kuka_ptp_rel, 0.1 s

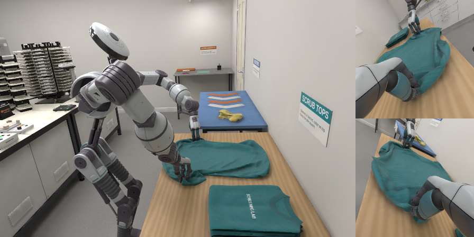R joints -35 130 8 127 -30 -10 114, 492 -253 21, -1 0 -100, 58 82 0, 0, tips 21 48 153, 31 63 155, 7 62 153. L joints 90 70 -95 117 92 -37 -35, 537 231 24, 0 -1 -100, -30 96 -1, 0, tips 21 -46 154, 30 -64 155, 6 -60 153. Torso joints 480. Base. Camera 632 -1316 763, -12 93 -35, 99 11 -7

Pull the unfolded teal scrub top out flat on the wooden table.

R: PTP_REL {A1 0.97, A2 -0.18, A3 -0.48, A4 0.42, A5 0.09, A6 0.25, A7 -0.12}
L: PTP_REL {A1 -0.02, A2 0.64, A3 0.36, A4 0.32, A5 1.06, A6 0.17, A7 -0.92}
